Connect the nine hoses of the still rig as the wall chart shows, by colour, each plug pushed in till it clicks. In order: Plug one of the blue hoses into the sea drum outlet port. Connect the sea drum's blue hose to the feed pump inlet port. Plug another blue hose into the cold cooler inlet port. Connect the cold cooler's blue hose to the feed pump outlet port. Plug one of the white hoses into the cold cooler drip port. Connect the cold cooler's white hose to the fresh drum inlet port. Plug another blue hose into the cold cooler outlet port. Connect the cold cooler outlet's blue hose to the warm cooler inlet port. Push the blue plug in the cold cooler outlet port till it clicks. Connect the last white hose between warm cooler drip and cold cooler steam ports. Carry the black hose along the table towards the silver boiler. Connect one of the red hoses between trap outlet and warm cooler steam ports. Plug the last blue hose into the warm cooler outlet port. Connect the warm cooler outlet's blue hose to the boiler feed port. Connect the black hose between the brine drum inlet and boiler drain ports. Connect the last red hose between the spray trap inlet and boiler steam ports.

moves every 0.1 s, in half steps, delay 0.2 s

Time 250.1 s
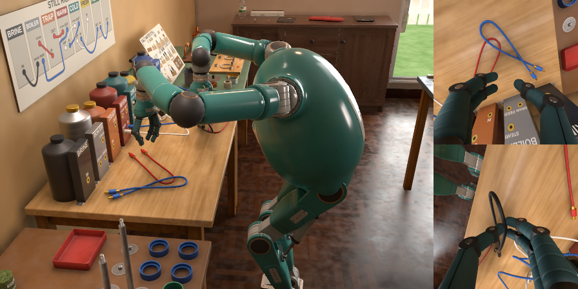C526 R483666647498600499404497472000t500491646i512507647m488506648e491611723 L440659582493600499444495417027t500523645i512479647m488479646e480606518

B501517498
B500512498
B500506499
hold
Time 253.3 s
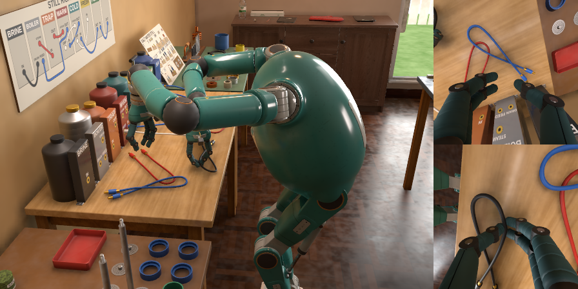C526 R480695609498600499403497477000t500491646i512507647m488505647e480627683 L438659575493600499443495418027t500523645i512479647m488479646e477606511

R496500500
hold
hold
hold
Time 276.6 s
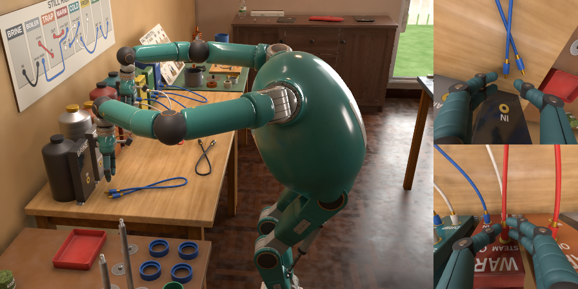C526 R410666660493600500489500401007t500486645i512508646m488511647e481613691 L409683569495600494515495401026t500522645i512479646m488479646e468620523

hold
R482498505
hold
hold
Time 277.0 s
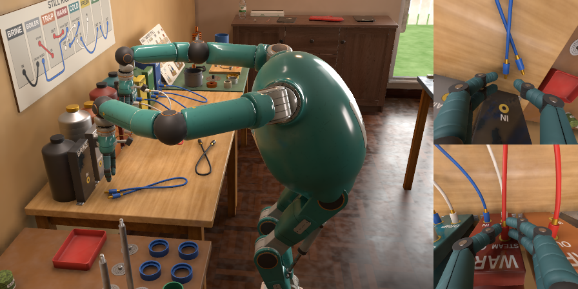C526 R410666660494600500489500401007t500485645i512508646m488511647e481614690 L409683569495600494515495401026t500522645i512479646m488479646e468620523

hold
R490498502t500529483i500478488m500476487
R499498502t500516493i500492495m500489494
R499498502t500499500i500507500m500505499
Rt500492501i500513501m500510500
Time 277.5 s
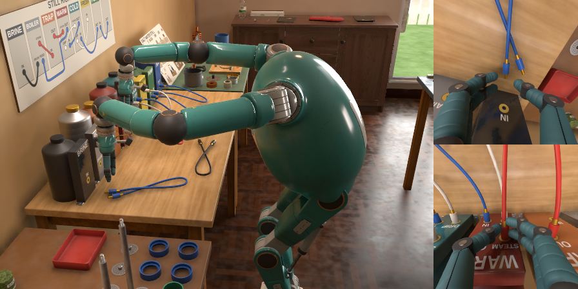C526 R410666660493600501489500401007t500485645i512508646m488511647e481614692 L409683569495600494515495401026t500522645i512479646m488479646e468620523

Rt500491501i500514501m500510500
Rt500491501i500510501m500508500
Rt500497500i500504500m500503500
hold
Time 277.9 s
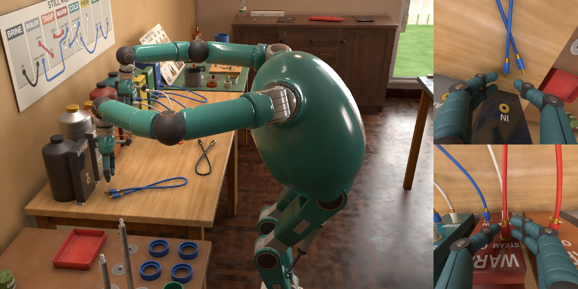C526 R410666660492600500488500401024t500479645i512520647m488520647e481613692 L409683569496600494515495401026t500522645i512479646m488479646e468620523

Rt500501500i500499500 L502502501
Rt500501500 L511510501
L521520502
L521540502
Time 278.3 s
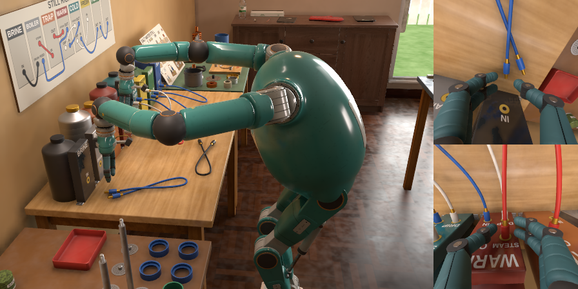C526 R410666660492600500488500401027t500477645i512522647m488522647e481613693 L410684569496600494515495401026t500522645i512479646m488479646e468621523

L514554503
R500500500 L508552502
L502536501
L500520500
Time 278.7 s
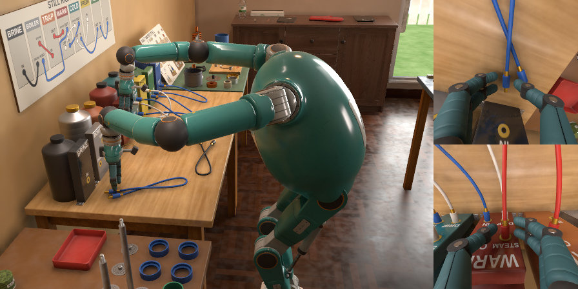C526 R410666660492600500488500401027t500477645i512521647m488522647e481613693 L413694569496600494515495401026t500522645i512479646m488479646e469625521

L500508500
L500504500
hold
hold
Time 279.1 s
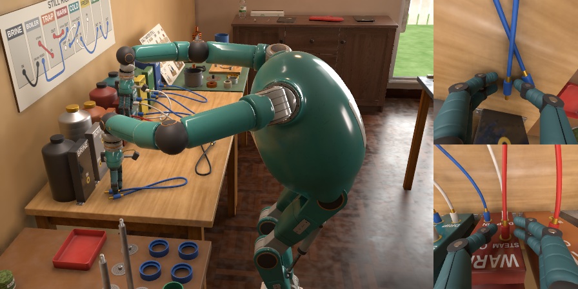C526 R410665660492600501488500401027t500477645i512521647m488522647e481613693 L413697569496600494515495401026t500522645i512479646m488479646e469626521

hold
hold
L500504500
L500508500
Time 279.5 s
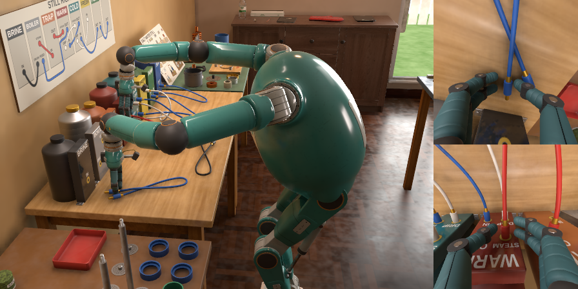C526 R410665660492600500488500401027t500477645i512521647m488522647e481613693 L413697570496600495515495401026t500522645i512479646m488479646e469627522

L500500500i500499501
hold
hold
hold
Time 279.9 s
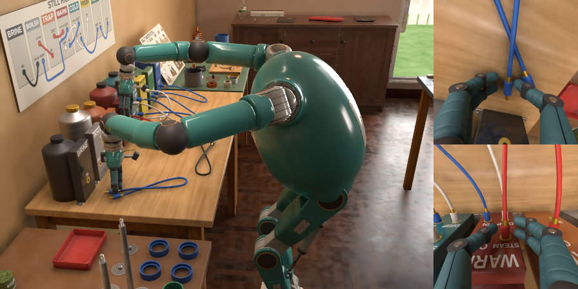C526 R410666660492600500488500401027t500477645i512521647m488522647e481613693 L413697570496600495515495401026t500522645i512479646m488479646e469627522

hold
Li500498501
Lt500497500i500502501m500503500
L498502499t500496500i500505500m500505500
L499504497t500496500
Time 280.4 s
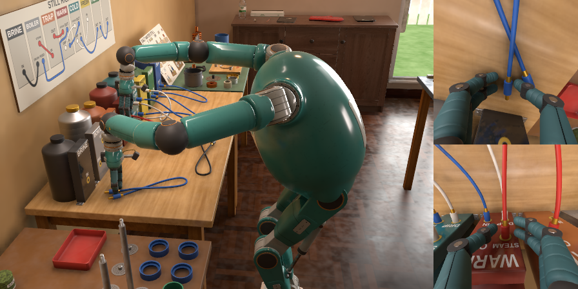C526 R410665660492600500488500401027t500477645i512521647m488522647e481613693 L413697570496600494515495401026t500522645i512479647m488479646e469627522

Lt500496500i500506499m500505500
L501504498t500496500i500505500m500505500
Lt500496500i500505500m500505500
Lt500496500i500504500m500505500
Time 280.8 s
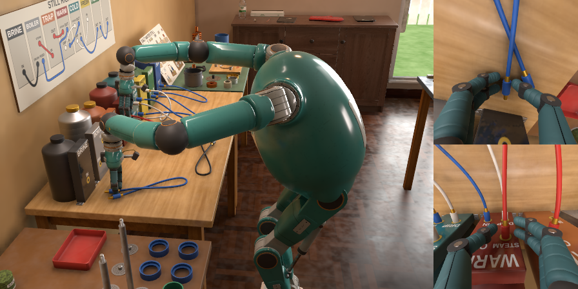C526 R410665660492600500488500401027t500477645i512521647m488522647e481613693 L413697569496600495515495401016t500517645i512484646m488484646e469627522

Lt500501500i500504500m500499500
Li500504500m500499500
Li500504501
Li500504501
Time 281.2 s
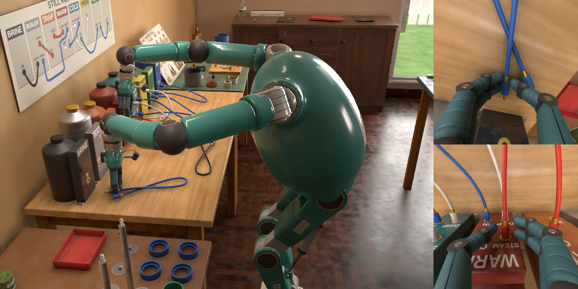C526 R410665660492600500488500401027t500477645i512521647m488522647e481613693 L413697569496600495515495401011t500516646i512488646m488486647e469627521

Lt500496499i500501499m500503499
Lt500489496i500506497m500509497
Lt500482492i500512493m500515494
Lt500481492i500514494m500515494
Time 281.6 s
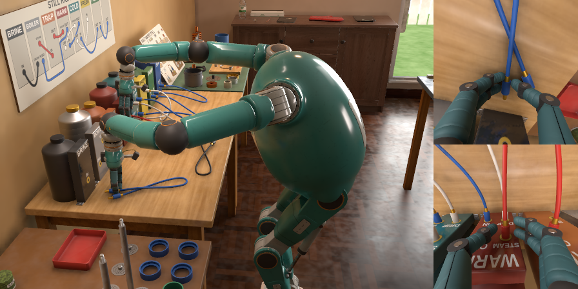C526 R410665660492600500488500401027t500477645i512521647m488522647e481613693 L413697570496600495515495401011t500516645i512491647m488486647e469627522

Lt500482492
hold
R500498500 L500500500t500481491i500515493m500516493
R504486500 L502488501t500477488i500518491m500519491
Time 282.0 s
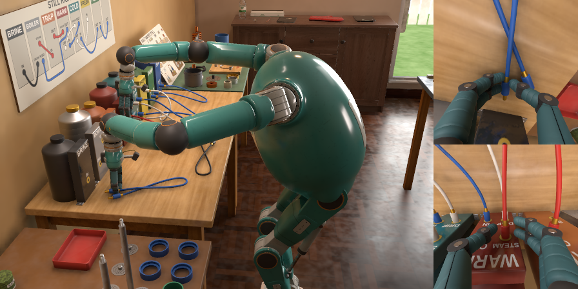C526 R410665660492600500488500401027t500477645i512521647m488522647e481613693 L413697569496600494515495401008t500514645i512491646m488487646e469627521

R512470499500502500500 L504470502500502500500i500519491m500520491
R543456494500512500500 L517446506500512500500t500476488
R579452494498522499500 L533430514500524500500
R601466512498536499500 L544430528500538500500
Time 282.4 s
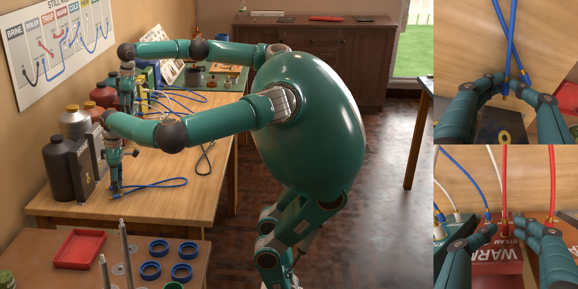C526 R414660659492600501484500401027t500477645i512521647m488522647e482611697 L415691570496600494511495401007t500513644i512491646m488487646e470624520

R615486529499550497500e544490597 L552438539498548499500
R619502543497560496500e555492601 L554444549498556499500
R622512551495568496500e563496598 L555446556501560498500
R621518557495570497500 L552452557501560498500
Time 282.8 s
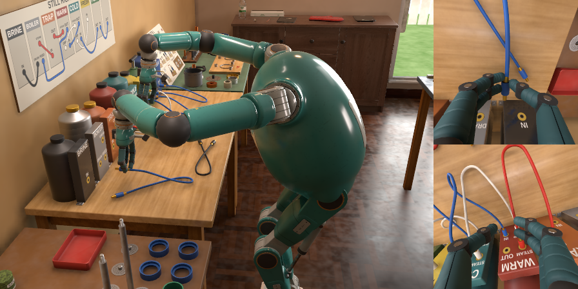C526 R435655663492600502457498410027t500477645i512521647m488522647e489608713 L424678576493600495482494402007t500513644i512491646m488487646e471619518

R619520561496570498500 L551458556499560497500
R615522561497568496500 L543464548499550497500
R608522557497560496500 L532472536500538500500
R594520548498546499500 L522484524500526500500
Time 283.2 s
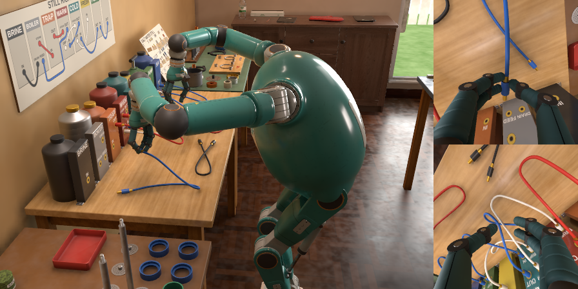C526 R464659677493600503414495448027t500477645i512521647m488522647e509608738 L437667590493600499438495422007t500513644i512491646m488487646e469614521

R575516537498532499500 L513488515501516498500
R551510527499520497500 L507494508501508498500e499492502
R533506518499512497500e532490516 L503498504500504500500
R520504510501506498500e519490507
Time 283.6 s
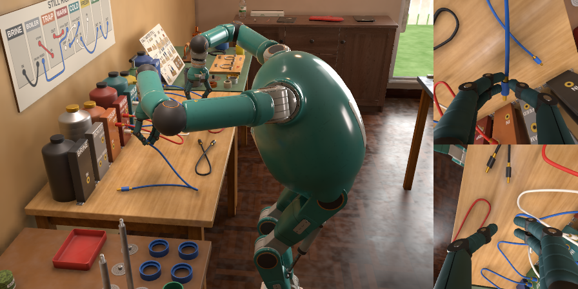C526 R481663686493600504404494473027t500477645i512521647m488521647e524606747 L440664594493600500427495432007t500513644i512490646m488487646e468612523

R509502504
hold
L500500500
hold
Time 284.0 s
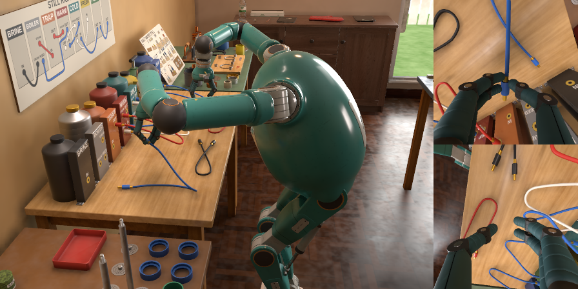C526 R483663687494600504403495475027t500477645i512521647m488521647e527605748 L440664594493600500426495433007t500513644i512490647m488487647e468612523

hold
hold
B500499499
B500494495
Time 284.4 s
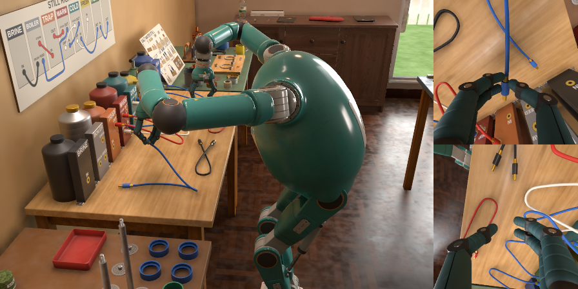C526 R483663687494600504403495475027t500477645i512521647m488521647e527605748 L441664594493600500426495433007t500513644i512490647m488487647e468612523

B501486488
B501478481
B501473476
B502471474
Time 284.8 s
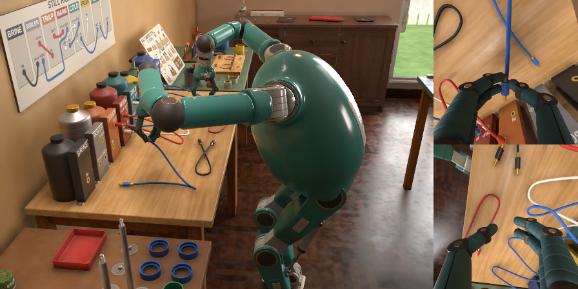C526 R486663695494600504402495479027t500477645i512521647m488521647e532605755 L440664603493600501424495435007t500513644i512490647m488487647e466612532

B502472475
B501476479
B501484485
B500493492
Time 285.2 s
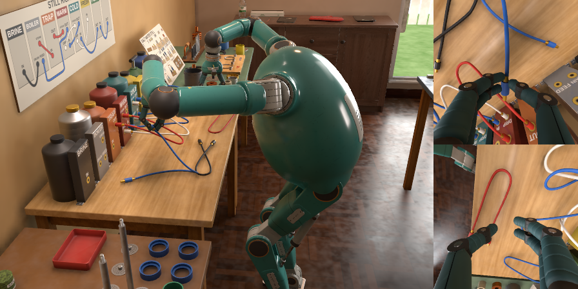C526 R494663714494600504401495486027t500477645i512521647m488521647e544605770 L442664626493600501420495441007t500513644i512490647m488487647e462612552

hold
hold
hold
hold
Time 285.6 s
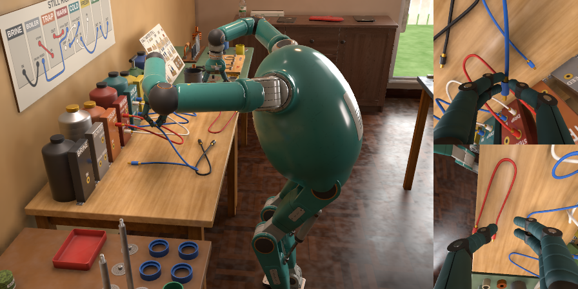C526 R496663716495600505401495487027t500477645i512521647m488521647e547605772 L442664628493600501419495442007t500513644i512490647m488487647e461612555

hold
hold
hold
hold
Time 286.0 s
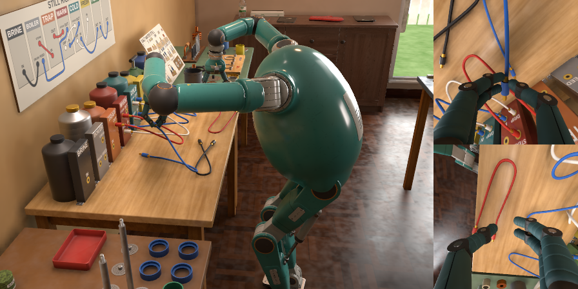C526 R496663717495600505401495487027t500477645i512521647m488521647e547605772 L442664629493600501419495442007t500513644i512490647m488487647e461612555

L500486504500496500500
L498470508500492500500
L498444517501486498500
L497422525501478498500
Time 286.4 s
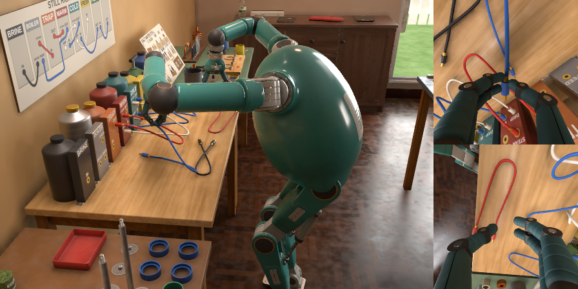C526 R496663717495600505401495487027t500477645i512521647m488521647e547605772 L442660630493600501420495440007t500513644i512490647m488487647e461610556

L496410540501470498500
L494416553501466498500
L493438574501464498500e494452580
L490464593501462498500e499450593
